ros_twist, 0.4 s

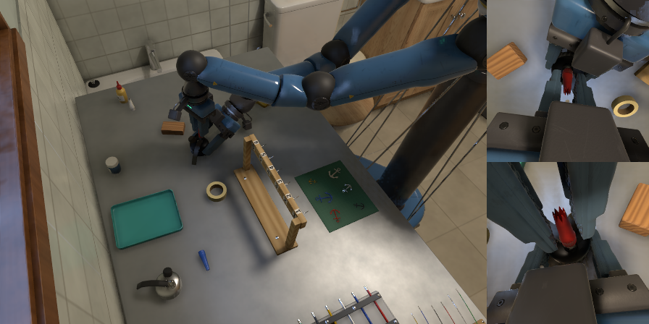R 723 201 19, 67 46 -58, 56 -83 0, 59. L 723 196 82, 0 0 -100, -73 68 0, 21. Base. Camera 603 865 831, -1 -59 -81, -100 -1 2

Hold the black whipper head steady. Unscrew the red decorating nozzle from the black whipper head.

right_twist: {linear: {x: 0.000, y: 0.000, z: 0.000}, angular: {x: 0.00, y: 0.00, z: 0.00}}
right_gripper: {position: 0.049}
left_twist: {linear: {x: 0.000, y: 0.000, z: 0.000}, angular: {x: 0.00, y: -0.02, z: -1.32}}
left_gripper: {position: 0.000}
cmd_vel: {linear: {x: 0.000, y: 0.000}, angular: {z: 0.000}}
